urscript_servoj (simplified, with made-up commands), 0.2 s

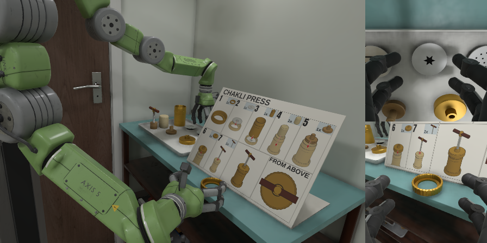R joints 32 -20 7 75 -125 95 125, 401 -107 59, 61 77 -18, 78 -62 0, 92, tips 19 -54 147, 18 54 147, -18 54 147, -18 -53 147. L joints 25 26 28 30 149 100 -126, 558 423 57, 0 0 -100, 34 -94 0, 65, tips 18 41 146, 18 -40 147, -18 -40 147, -18 40 147. Torso joints 839. Base. Camera 219 -666 411, 21 93 -29, 98 -20 5
right: servoj([0.5571, -0.3498, 0.1296, 1.3149, -2.1778, 1.6637, 2.1834])
right: rq_move(69)
right: set_thumb([0.019, -0.054, 0.147])
right: set_index([0.018, 0.054, 0.147])
right: set_middle([-0.018, 0.054, 0.147])
right: set_ring([-0.018, -0.053, 0.147])
left: servoj([0.4429, 0.4468, 0.4861, 0.5180, 2.6061, 1.7478, -2.2017])
left: rq_move(123)
left: set_thumb([0.018, 0.041, 0.146])
left: set_index([0.018, -0.040, 0.147])
left: set_middle([-0.018, -0.040, 0.147])
left: set_ring([-0.018, 0.040, 0.147])
set_torso([0.839])
set_base([0.000, 0.000, 0.0000])

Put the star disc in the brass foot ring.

right: rq_move(68)
right: set_ring([-0.018, -0.054, 0.147])
left: servoj([0.4430, 0.4388, 0.4947, 0.5223, 2.6032, 1.7544, -2.2047])
left: rq_move(121)
left: set_thumb([0.018, 0.041, 0.147])
left: set_index([0.018, -0.041, 0.147])
left: set_middle([-0.018, -0.041, 0.147])
left: set_ring([-0.018, 0.041, 0.147])
set_base([0.000, 0.000, -0.0002])
